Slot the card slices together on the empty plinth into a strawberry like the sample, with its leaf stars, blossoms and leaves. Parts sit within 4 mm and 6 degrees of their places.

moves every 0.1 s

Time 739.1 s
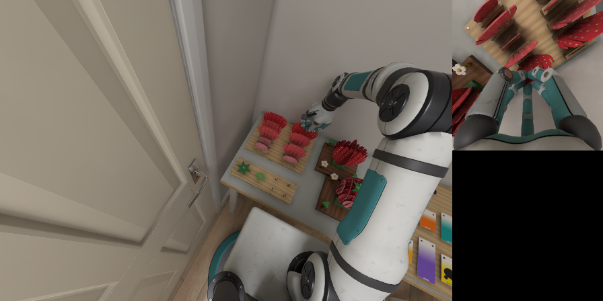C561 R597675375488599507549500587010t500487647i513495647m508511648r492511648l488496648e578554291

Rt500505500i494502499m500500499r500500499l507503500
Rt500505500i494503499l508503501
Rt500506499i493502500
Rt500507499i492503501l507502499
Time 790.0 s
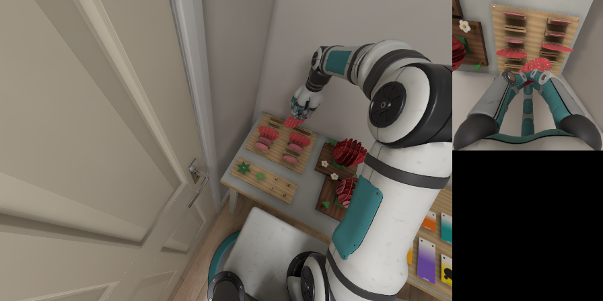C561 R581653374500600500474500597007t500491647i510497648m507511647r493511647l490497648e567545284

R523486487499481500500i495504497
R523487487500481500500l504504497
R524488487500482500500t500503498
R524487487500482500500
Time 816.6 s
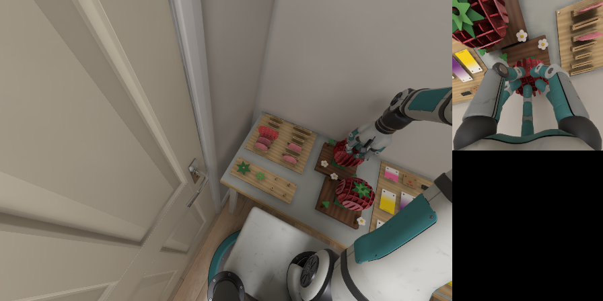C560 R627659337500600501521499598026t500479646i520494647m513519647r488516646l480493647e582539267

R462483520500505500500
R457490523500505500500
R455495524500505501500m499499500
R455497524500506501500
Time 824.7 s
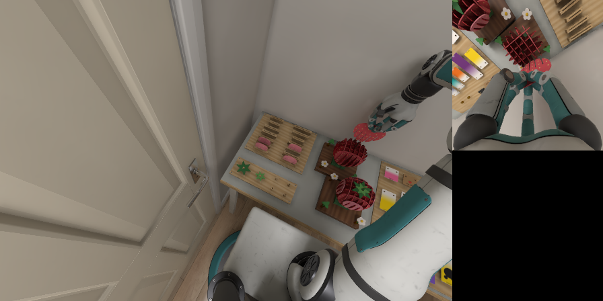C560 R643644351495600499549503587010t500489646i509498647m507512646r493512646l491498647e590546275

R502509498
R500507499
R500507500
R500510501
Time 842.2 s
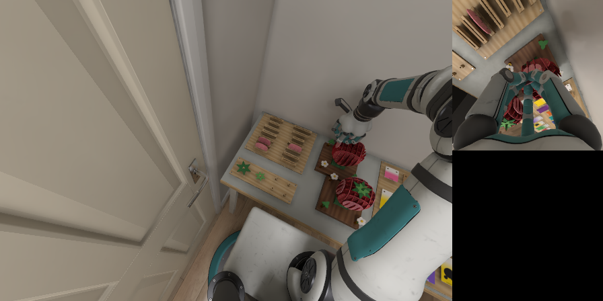C560 R621663352509599506588495453008t500490645i510497647m507511647r493511647l489497647e579541273

R497508501498500497500
R498504500
Ri497505498l502504498
hold
hold
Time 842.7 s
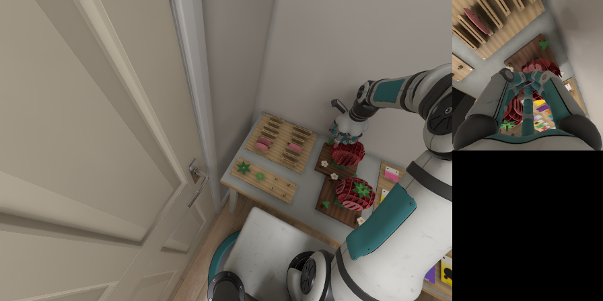C560 R620664353512599505588492453008t500490645i510498647m507512647r494511647l489497646e579542275

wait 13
Rl502505498
hold
hold
hold
hold
hold
hold
hold
hold
R502502501494500501500
R503503504489501502500
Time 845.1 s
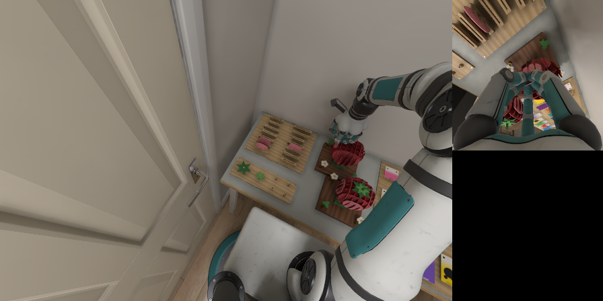C560 R621665354511599499588490453008t500490645i510498647m507512647r493511647l489497646e579543277

R503504506487502503500
R503502506487501503500
R502502503
R501503499498500500500
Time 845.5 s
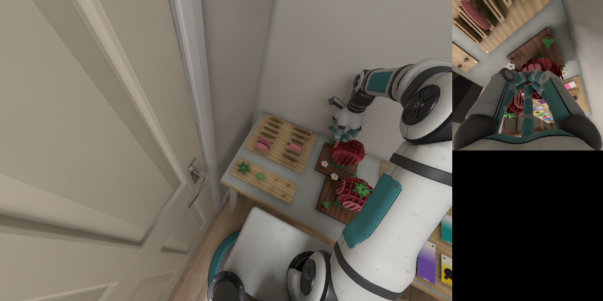C561 R622666355508598484587486454008t500490645i510498647m507512647r493512647l489498646e582550285

R500503497i498505498
R501504498
R501505497501500500500
R500506496503500499500
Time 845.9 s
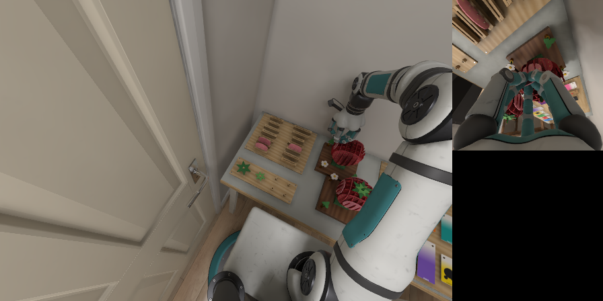C561 R622668355508598485587485454008t500490645i510498647m507512647r493512647l489498646e582551286

R500507496504500498500
R500507496503500498500
R500505497502499499500
hold
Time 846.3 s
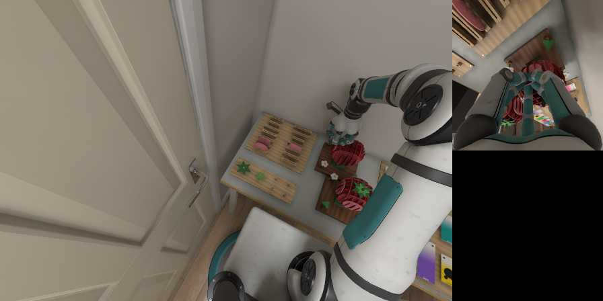C561 R622671354511599489587485454008t500490645i510498647m507512647r494512647l489498646e582550285

hold
hold
hold
hold
Rl502504498
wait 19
Rt500501499
Rt500498500i502504499m500497498r500497498l499503500
R500501499t500491501i509501500m502501499r498501499l493501501
Rt500488501i513500501m504503499r496503500l489500501
Ri511499501m504503500r496503500l489499501
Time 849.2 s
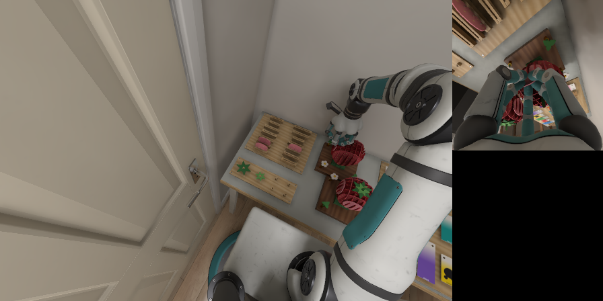C561 R621671354511599489587485454015t500483645i515498647m507513646r493513646l485497647e582550285

Rt500495500i508498500m505503500r495503500l492498500
R501497498t500499500i503497499
R500490498t500501501i499498500m504502501r497502501l500499500
R499485499t500502501i498499500m502501501r499501501l502500500
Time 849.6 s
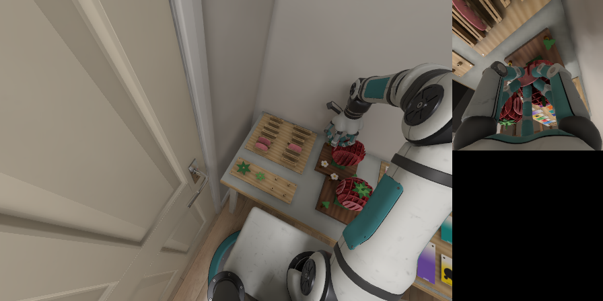C561 R621670354511599489587485454024t500478645i522495647m511515646r488515646l478495647e581549284

R498486499501495501500i497500500m499500500r501500500l503500500
R497490499501490502500r501499500
R497495499501488503500t500501500i498500500m498499500l502499500
R497499499502488503500
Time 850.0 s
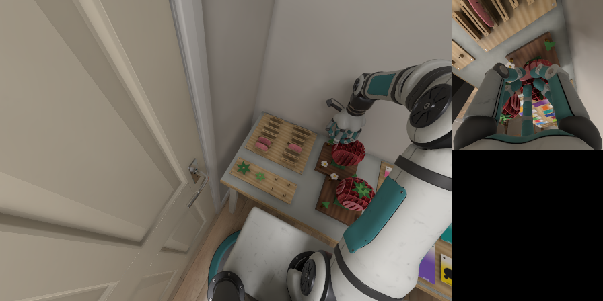C561 R620665354510599492593488465023t500480646i519495647m511516646r489515647l481495647e580547281

R497501498502487503500
R497503498502488502500l501500500
R498504499501493501500t500501500i499499500l501500500
R500505499
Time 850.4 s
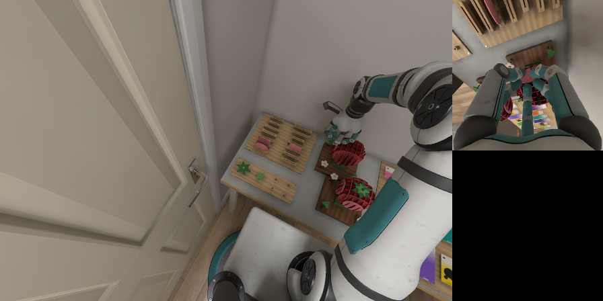C560 R619667354508600496597492479022t500481646i519495647m511515647r489515647l481495647e580546281

R501507498
R502508497
R502509498
R502509498
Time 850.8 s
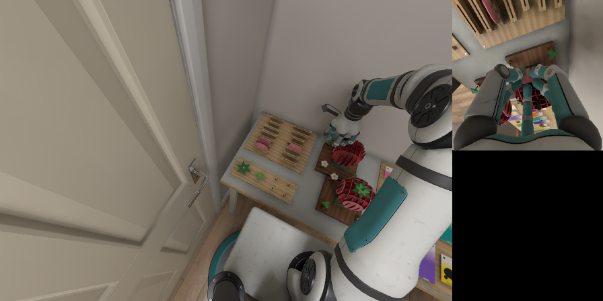C561 R619670354508600495598492480020t500482646i518494647m511514646r489515647l482495647e581547282

R501507498m501502501
R501505498
R502503497m501503501
R504501496r500502501
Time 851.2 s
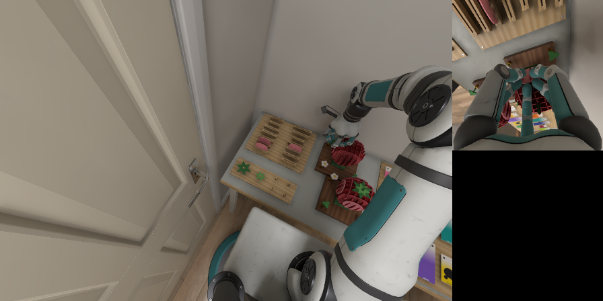C560 R620672354508600496598491480018t500482646i518494647m510513646r489513646l482495647e582548283

R505500496m501504502r500503501
R505500496m501505503r500504502
R505499495
R505499495m502506503r500505502
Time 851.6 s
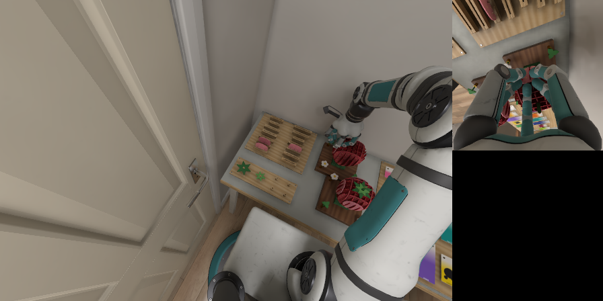C561 R621671354508600496598491480018t500482646i518494647m510512645r489513646l482495647e582548282

R504500496m502507503
R504500496r499504501
Rm502508503
hold
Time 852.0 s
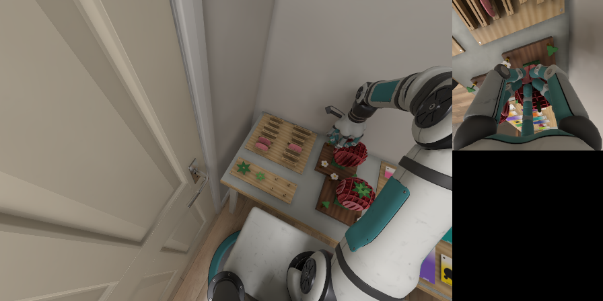C560 R623671353508600496598491480020t500482646i518494647m510514646r490515647l482495647e583547281

Rm502507503
hold
hold
Rm501503502
Rr498504501
Rm501502502
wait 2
R501500497t500498500i501500500m503503502r497505502l499499500
R500497497500499501500
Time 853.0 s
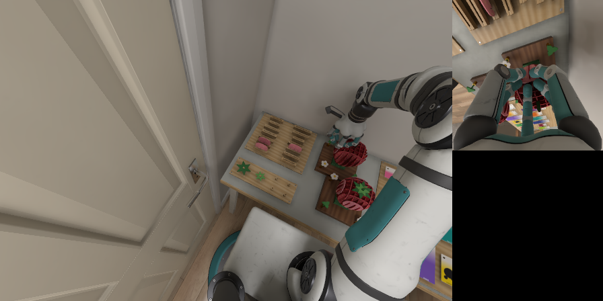C561 R623670353508600496598491480022t500481646i518494647m511517647r489515646l482495647e582547281

R497492499500495501500m503503501r497505502
R493488500500490501500i501500500
R487490501500486501500m500498498r500499500l499500500
R483496502500483502500m499497498r501498499
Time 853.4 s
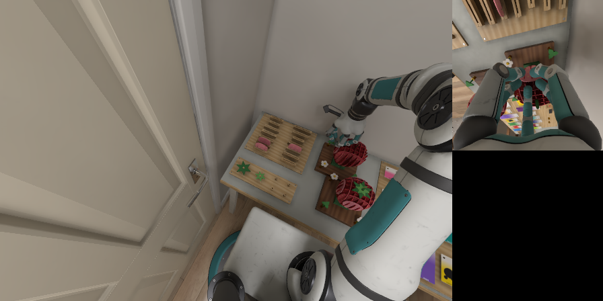C561 R620667353507600496599492490029t500480646i519494647m514519648r487520648l481494647e580545279

R482499503500482502500r501497499
R482501503500482501500m499499499r501498499
R482502503500482501500
R482502502500482502500
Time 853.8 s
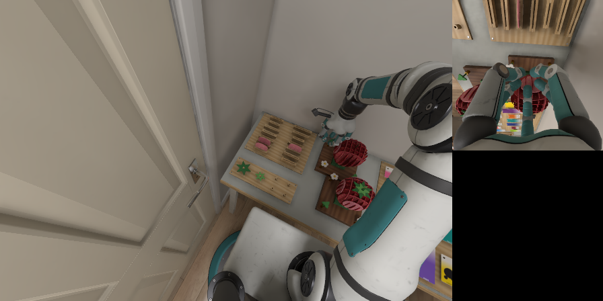C561 R612668355506600498598494518026t500480646i519494647m513517647r487517647l481494647e577545280

R483503502500482502500
R483504503500482502500
R482504503500482502500
R483504502500483501500
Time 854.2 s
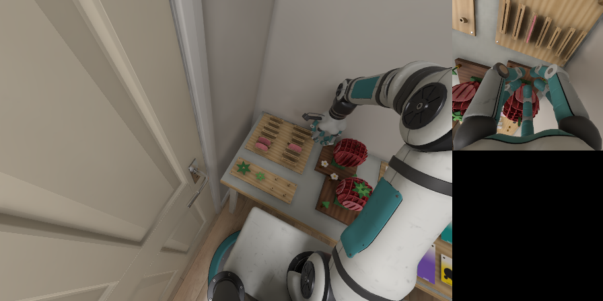C561 R603670357504600499588497548025t500480646i519494647m512517646r488517647l481494647e575545280

R483505502500483501500
R483506502500482502500
R483506502500482502500
R483506503500482501500
